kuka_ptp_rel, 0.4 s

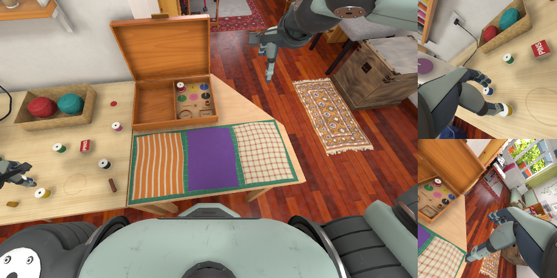R joints 151 31 58 111 65 -12 -12, 489 -144 1067, 0 0 -100, 100 0 0, 81, tips 13 -10 103, 18 89 104, 3 90 105, -11 90 102. L joints 95 124 92 128 72 27 -43, 254 553 853, 0 -1 -100, -65 -76 0, 50, tips 12 -8 104, 20 -70 105, 6 -71 106, -8 -34 56. Torso joints 648. Base. Head 0 62. Camera 116 2 1362, 47 0 -88, 0 -100 0

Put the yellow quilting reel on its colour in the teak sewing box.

R: PTP_REL {A1 -0.15, A2 -0.11, A3 -0.04, A4 -0.11, A5 -0.06, A6 0.07, A7 -0.01}
L: PTP_REL {A1 -1.23, A2 6.22, A3 -7.90, A4 -0.22, A5 -10.36, A6 2.98, A7 -6.43}
L: GRIP(49.8)
